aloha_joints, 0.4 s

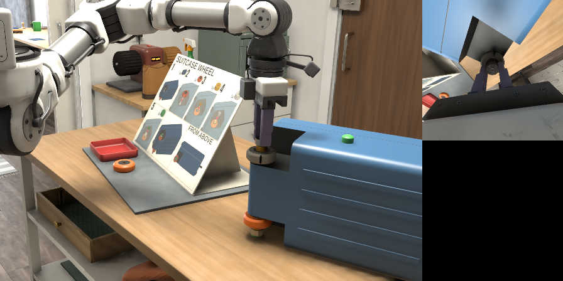R joints -40 110 81 108 68 92 -45, 673 -138 215, 0 0 -100, -43 -90 0, 25. Torso joints 687. Camera 17 -795 519, 59 74 -32, 78 -62 2
[-0.696, 1.917, 1.418, 1.889, 1.192, 1.600, -0.785, 0.23, 0.687]

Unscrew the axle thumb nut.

[-0.699, 1.930, 1.422, 1.889, 1.183, 1.590, -1.661, 0.00, 0.687]
